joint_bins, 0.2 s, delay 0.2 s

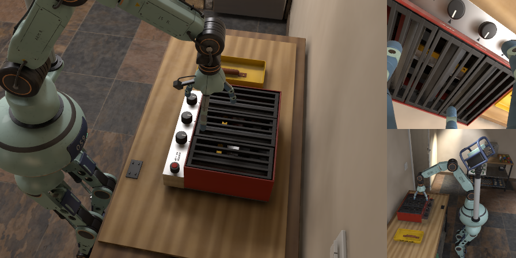R joints -5 24 91 -1 59 -84, 517 44 1068, 0 0 -100, 0 100 0, 142, tips 0 -79 147, 69 40 147, -69 40 147. Torso joints 307. Base. Camera 634 -758 1954, -12 62 -77, 98 20 0

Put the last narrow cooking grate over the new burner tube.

132 106 149 129 129 123 255 128 128 128 128 128 128 128 128 128 128 128 128 128
